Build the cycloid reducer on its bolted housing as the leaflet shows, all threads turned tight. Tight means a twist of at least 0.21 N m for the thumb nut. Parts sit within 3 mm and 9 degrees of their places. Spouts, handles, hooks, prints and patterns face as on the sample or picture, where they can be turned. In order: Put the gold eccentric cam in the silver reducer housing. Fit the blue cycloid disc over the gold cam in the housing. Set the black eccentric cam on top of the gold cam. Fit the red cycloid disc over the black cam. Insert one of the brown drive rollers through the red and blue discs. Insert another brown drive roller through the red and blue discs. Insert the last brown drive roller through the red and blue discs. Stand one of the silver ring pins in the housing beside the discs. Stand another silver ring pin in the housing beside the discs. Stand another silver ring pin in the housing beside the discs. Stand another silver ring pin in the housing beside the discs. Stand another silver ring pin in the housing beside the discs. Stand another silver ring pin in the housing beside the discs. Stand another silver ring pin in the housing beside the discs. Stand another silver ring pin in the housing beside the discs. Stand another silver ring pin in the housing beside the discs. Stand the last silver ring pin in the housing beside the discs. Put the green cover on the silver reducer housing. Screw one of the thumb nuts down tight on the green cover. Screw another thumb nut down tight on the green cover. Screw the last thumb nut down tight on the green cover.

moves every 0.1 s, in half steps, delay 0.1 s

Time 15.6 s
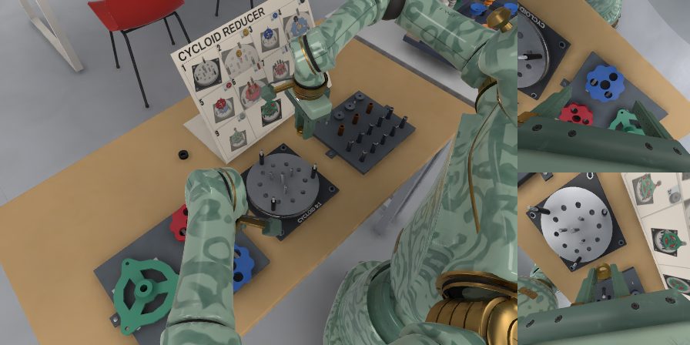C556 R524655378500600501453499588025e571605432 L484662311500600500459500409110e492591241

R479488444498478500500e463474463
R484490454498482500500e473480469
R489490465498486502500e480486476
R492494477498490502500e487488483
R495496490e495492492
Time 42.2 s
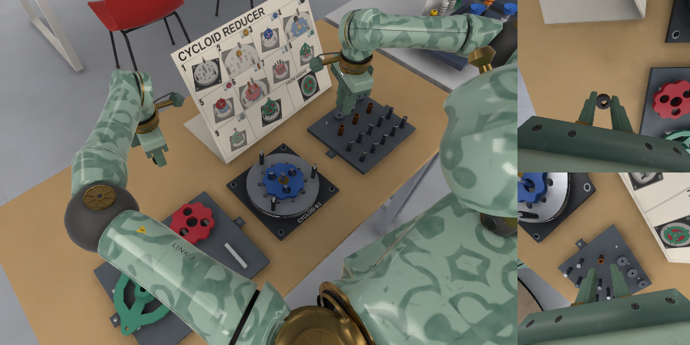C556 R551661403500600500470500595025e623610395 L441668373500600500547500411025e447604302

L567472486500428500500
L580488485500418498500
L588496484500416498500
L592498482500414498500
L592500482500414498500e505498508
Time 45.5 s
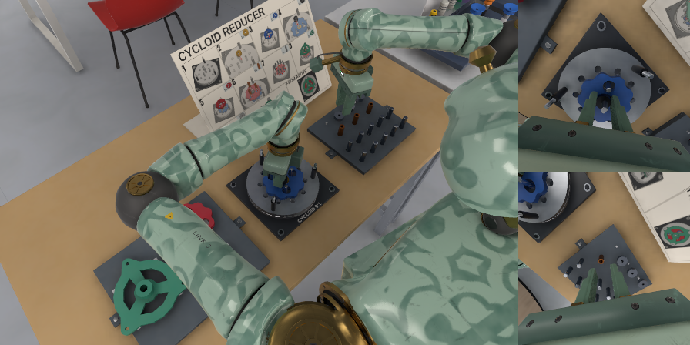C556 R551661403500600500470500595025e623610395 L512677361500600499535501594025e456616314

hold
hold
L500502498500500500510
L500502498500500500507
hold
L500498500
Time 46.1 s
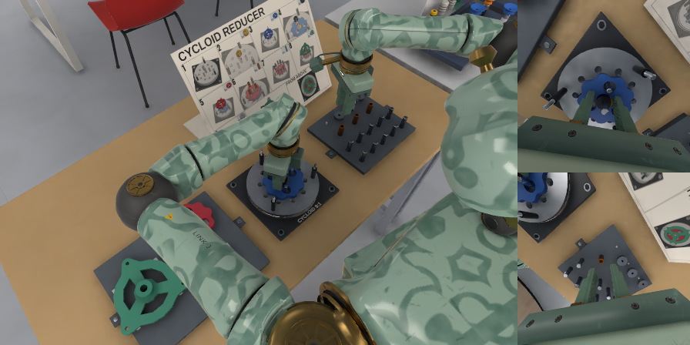C556 R551661403500600500470500595025e623610395 L512678361501600499535501594035e456617314

L500490500
L500476500
L494456495500500500540
L487434491500502500540
L464436481500506500540
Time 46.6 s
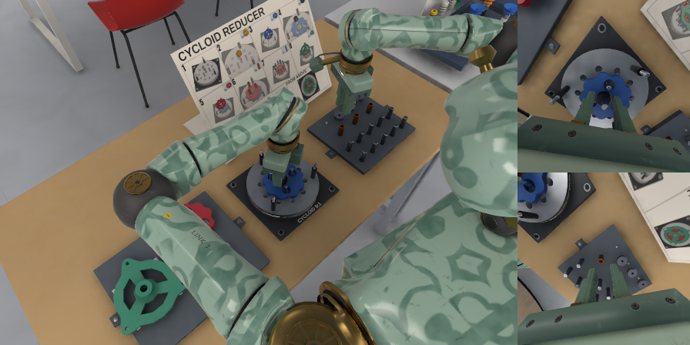C556 R551661403500600500470500595025e623610395 L511673361500600499535501594034e456614313

L435462468500510500540
L415486458500512500537
L408496456500512502500
L410500456500512502500
L409502458500512502500
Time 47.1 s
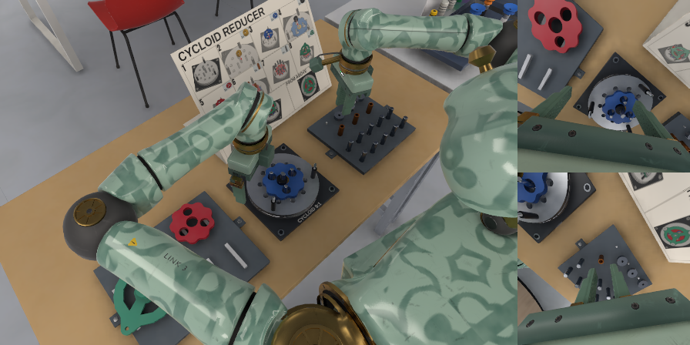C556 R551661403500600500470500595025e623610395 L493664352500600500543500590110e444607298

L409510458500512502500
L412520456500512500500
L417528459500512500500
L423536463500512502500
L440538473500508502500
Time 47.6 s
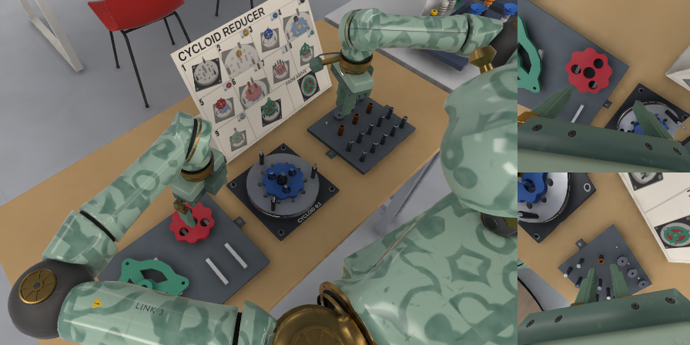C556 R551661403500600500470500595025e623610395 L469668340501600500553499584110e436608275

L469534485
L490524495
hold
hold
hold
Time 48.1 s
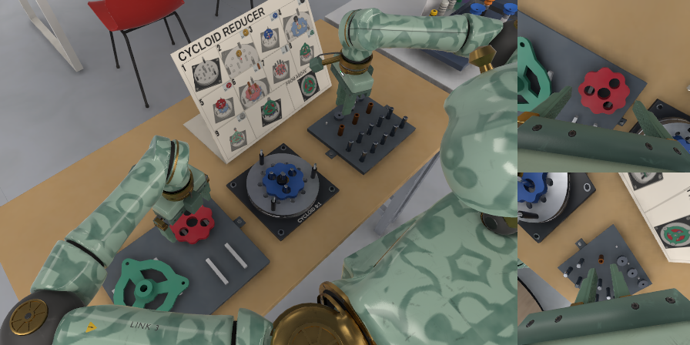C556 R551661403500600500470500595025e623610395 L460675336500600500556500583110e435611268

L502500498
hold
hold
hold
L500508498
L500516498
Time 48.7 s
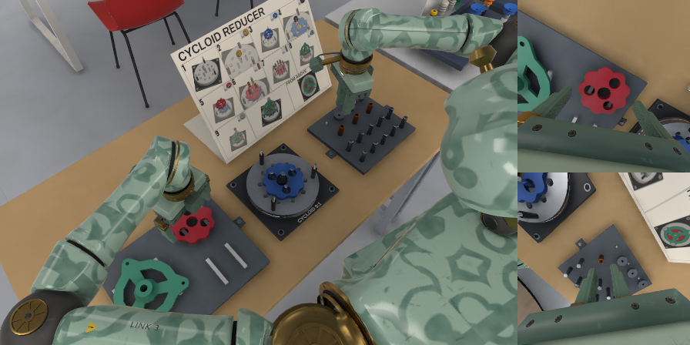C556 R551661403500600500470500595025e623610395 L461676336500600500556500583110e435611268

L500522498498500500500
L502524498
L502522498
L500516500502502500485
L500508500
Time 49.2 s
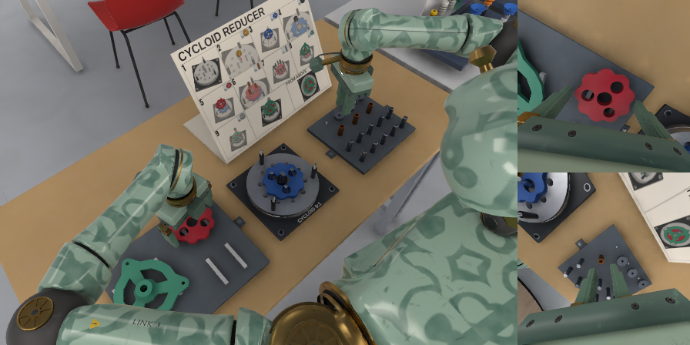C556 R551661403500600500470500595025e623610395 L461682336500600500557500582110e435614269

L500502498500500500500
hold
L500498498
L500486500500500500494
L504470502500498502500
L521452508500492500500
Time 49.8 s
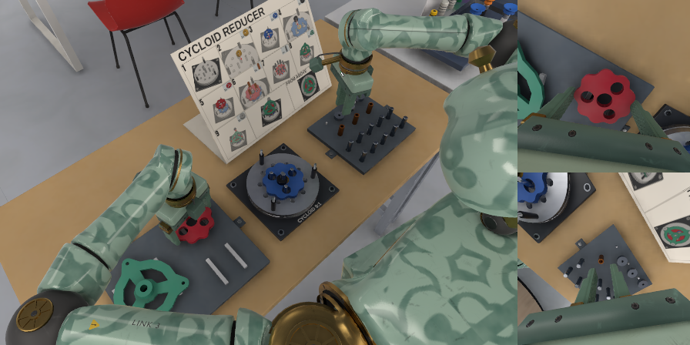C556 R551661403500600500470500595025e623610395 L461681336500600500557500582099e435614269

L541438518500484500500
L560440525500474500500e508472545
L575448533500468500500
L583460537500466500500
L587470538500464498500
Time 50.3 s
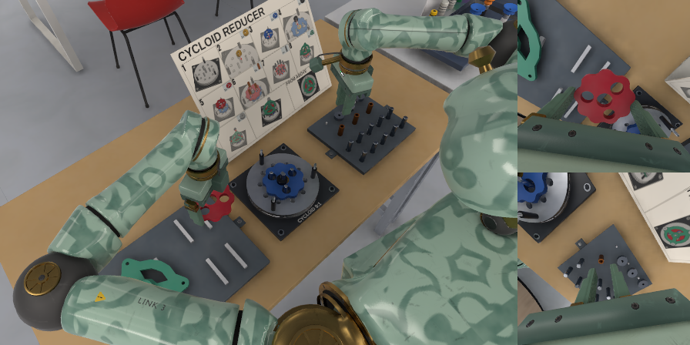C556 R551661403500600500470500595025e623610395 L475666343499600500537501593099e437608279

L587482538500464498500
L589492540502462498500
L591498540502462500500
L589500538500462500500
L585504538500462498500
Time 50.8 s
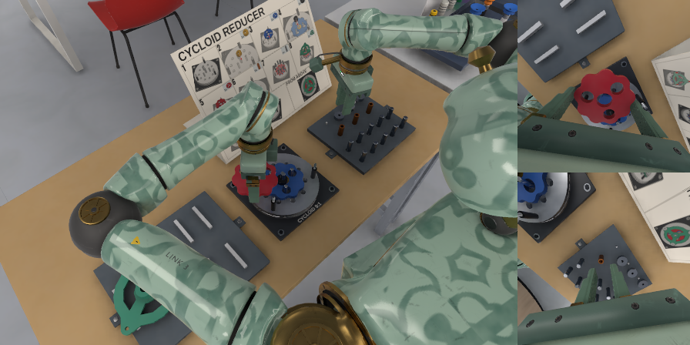C556 R551661403500600500470500595025e623610395 L500663354499600499502501600099e446609301

L575510533502466498500
L546520520502480500500
L518526506
L502516500
hold
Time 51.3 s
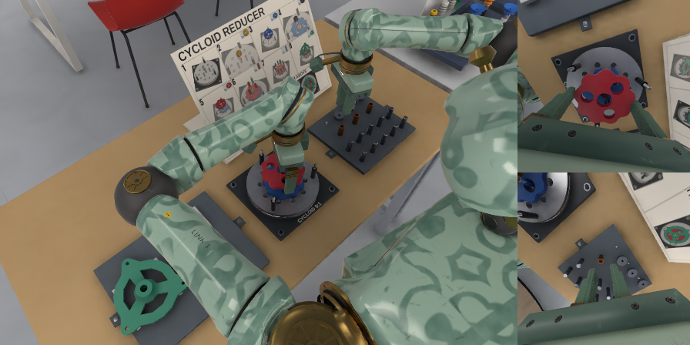C556 R551661403500600500470500595025e623610395 L513668360499600500482500598099e457614315

hold
hold
hold
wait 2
L500510498
L500522498
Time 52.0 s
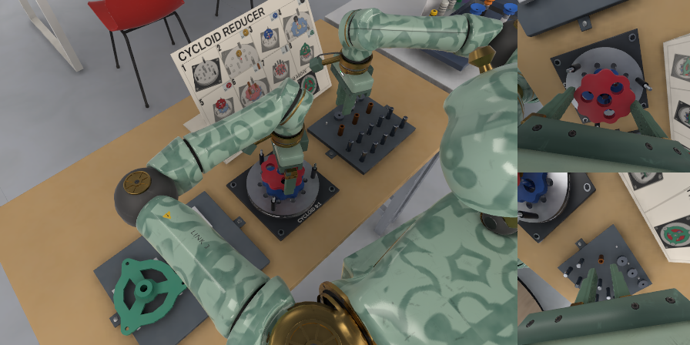C556 R551661403500600500470500595025e623610395 L513668360499600500482500598099e457614314

L500528500
L502526500500500498500
L502520498
L500514498500500500500
L500512500
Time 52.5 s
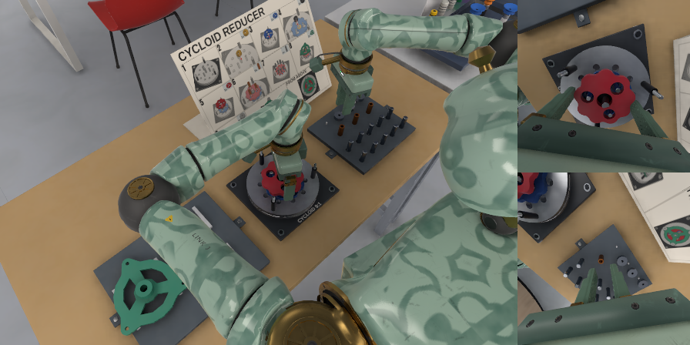C556 R551661403500600500470500595025e623610395 L513675360500600500482500598099e457619314

L500512500
L500506498
hold
hold
hold
L500500500500500500511
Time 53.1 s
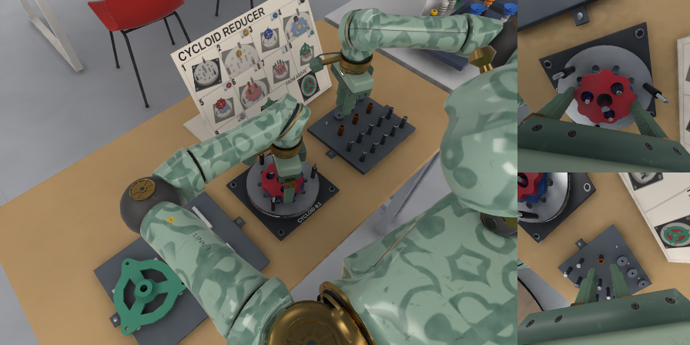C556 R551661403500600500470500595025e623610395 L513677360500600499482501598099e457620314

hold
L502500498
hold
R502504498 L500490498
R504512496 L500474500
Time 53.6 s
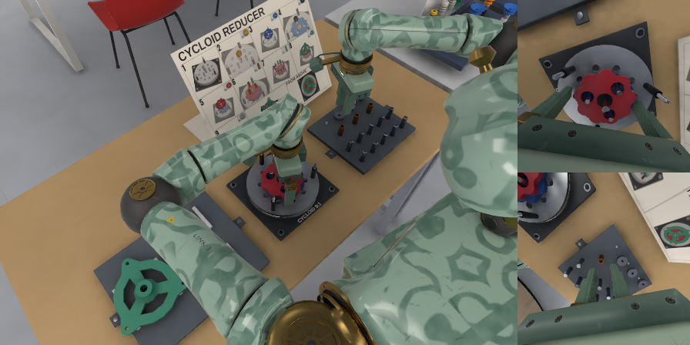C556 R551661403500600500470500595025e623610395 L513678360500600499482501598110e457620314

R507522491500502500500 L500456500
R509536487500504500500 L500442498
R511538487500504500500 L485444485500500500460
R509528491500504500500 L459460464500500500460
R505516494 L436478446500500500460
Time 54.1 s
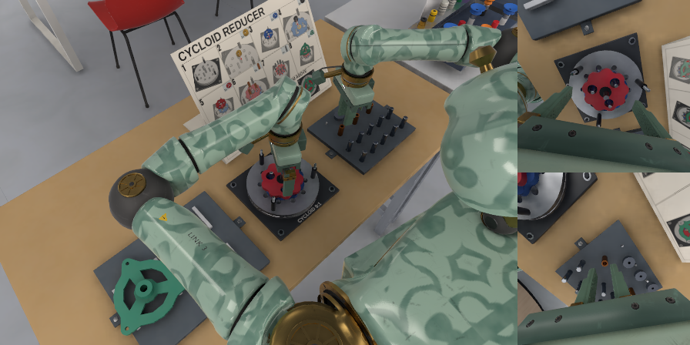C556 R553669401500600500472501596025e625615395 L510665358500600500482500598092e455613313

L423490437500500500473
R500500498 L420496433
L420498431
L418498431
L418498431
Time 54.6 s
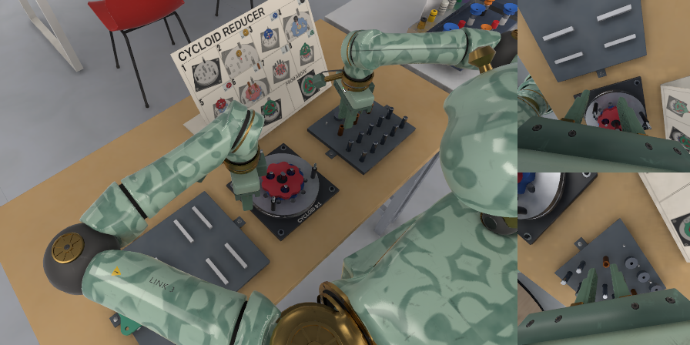C556 R554670400500600499473501596025e626616394 L489663340500600500482500598050e441611290

L418498431
L418498431
L418498431
L418498429
L416498428
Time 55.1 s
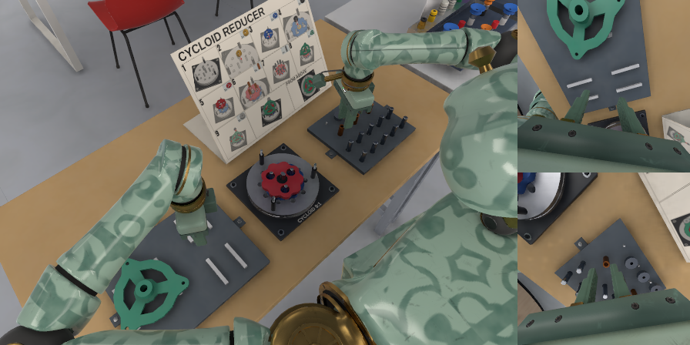C556 R554670400500600499473501596025e626616394 L467662321501600500482500598050e435610259

L416498430
L418498431
L422498433
L433498444
L451500460
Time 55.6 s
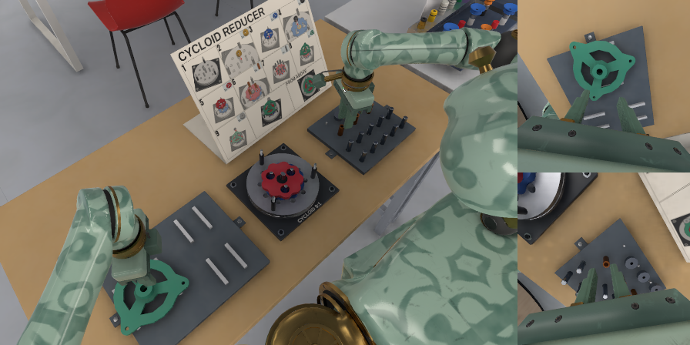C556 R554670400500600500473501596025e626616394 L445662303501600500482500598050e440612232

L472500477
hold
hold
L500500498500500502500
hold
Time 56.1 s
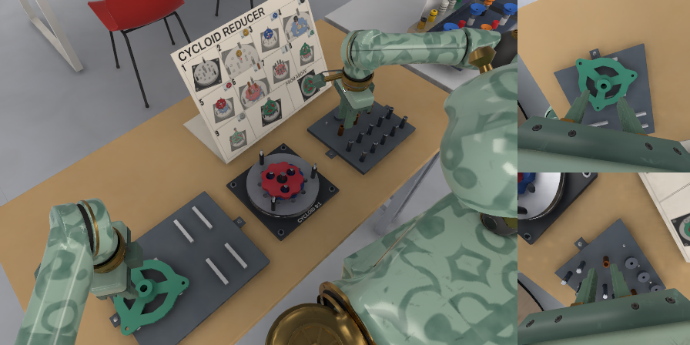C556 R554670400500600500473501596025e626616394 L440662299500600500482500598050e442612226

hold
R498508504 L502498500
R497520508502500500500
R497526506
R500526502
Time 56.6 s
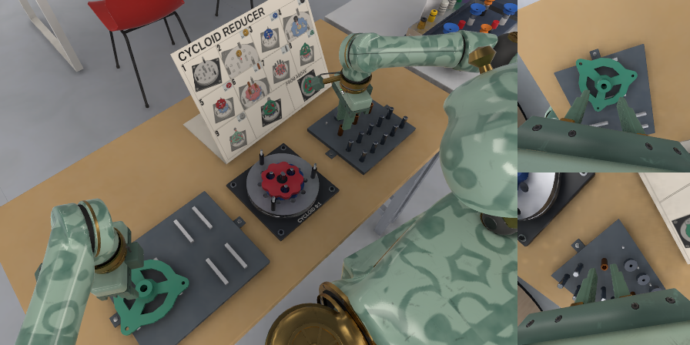C556 R553673401500600500473500596025e625617394 L440662299500600500482500598050e442612226

R500524498
R500520498
hold
R502502500
hold
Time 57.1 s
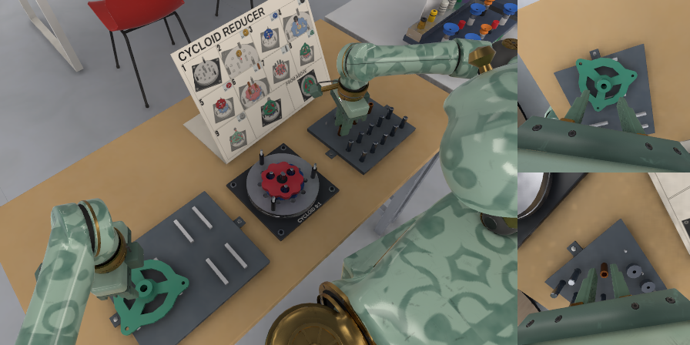C556 R553678401500600500473500596025e625621394 L440662299500600500482500598050e442612226

R500500500500500500484
R500498500
hold
hold
R502492498
R500478500500500500495
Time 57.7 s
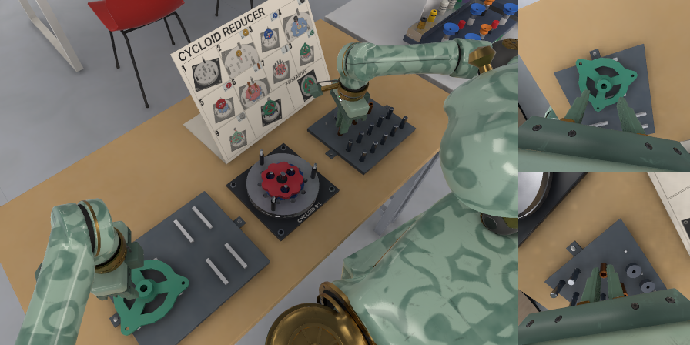C556 R553678402500600500473500596013e625621394 L440662299500600500482500598050e442612226

R493458493500500500504
R478438480
R457438464
R436460448
R425480441
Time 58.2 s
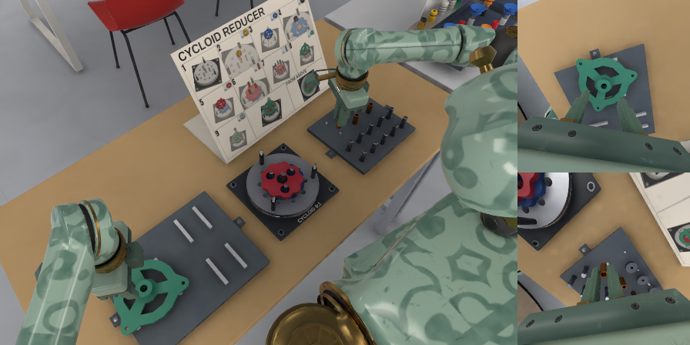C556 R548666397500600500473500596013e620613395 L440662299500600500482500598050e442612226

R421486437500500502500
R421486437
R421486437
R421486437
R421488437
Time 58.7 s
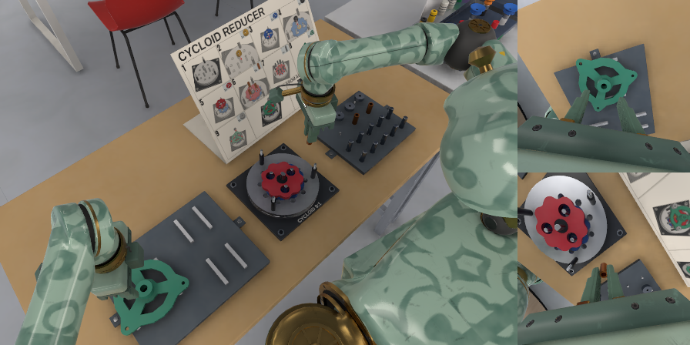C556 R527662380500600500473500596013e598608392 L440662299500600500482500598050e442612226

R423492437
R427496439
R442506453e443512469
R470520475
R491522491
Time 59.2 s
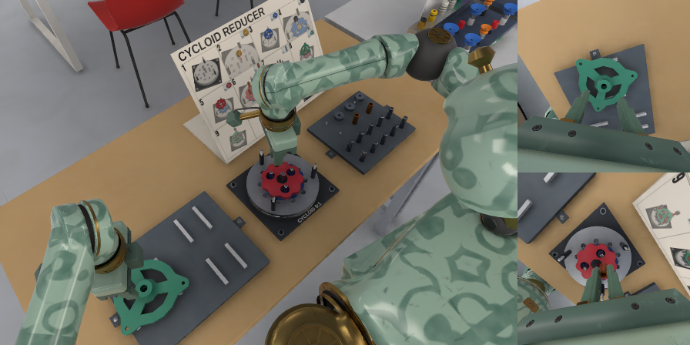C556 R507661364501600500473500596013e577606382 L440662298500600500482500598050e442612226

hold
hold
hold
hold
hold
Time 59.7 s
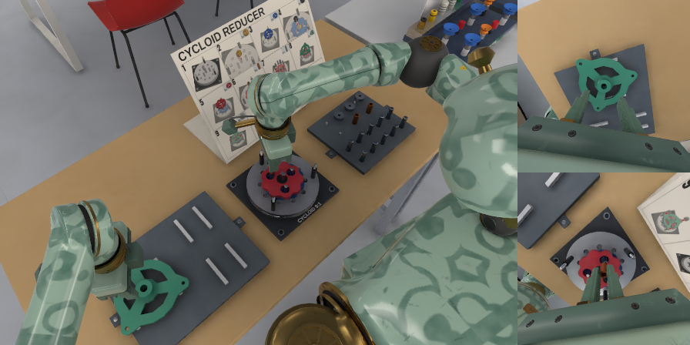C556 R506664362500600500473500596013e576609381 L440662299500600500482500598050e442612226

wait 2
R500504504
R499510506498498500500
R500512504
R500512500
R500516498
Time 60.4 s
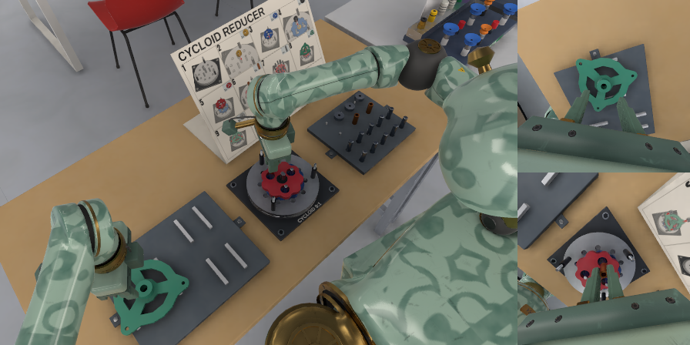C556 R505666363500600499472501596013e576610381 L440662299500600500482500598050e442612226

R500520498
R502524500
R502528500
R502522500
R500514500
